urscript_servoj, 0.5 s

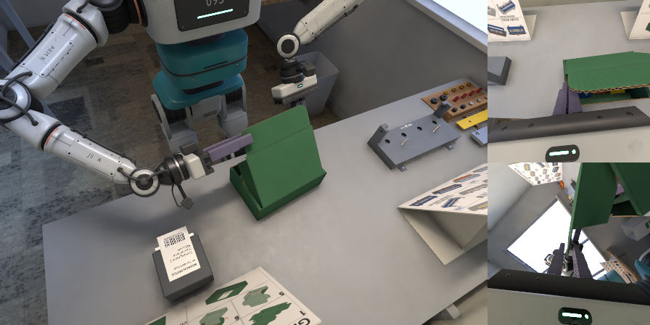R joints 70 57 -96 96 3 53 21, 430 -59 228, -4 100 0, -74 -3 -67, 21. L joints 119 29 -134 137 -133 66 124, 438 148 138, 60 2 -80, 7 -100 2, 2. Torso joints 386. Base. Camera 777 -290 749, -46 31 -83, 49 87 6
servoj([1.2161, 0.9958, -1.6778, 1.6811, 0.0503, 0.9241, 0.3638]) # right
rq_move(214) # right
servoj([2.0695, 0.5053, -2.3470, 2.3865, -2.3151, 1.1586, 2.1655]) # left
rq_move(252) # left
set_torso([0.386])
set_base([0.000, 0.000, 0.0000])

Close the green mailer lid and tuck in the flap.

servoj([1.2170, 0.9958, -1.6784, 1.6807, 0.0490, 0.9246, 0.3648]) # right
rq_move(255) # right
servoj([2.0645, 0.5099, -2.3463, 2.3880, -2.3239, 1.1645, 2.1437]) # left
rq_move(204) # left
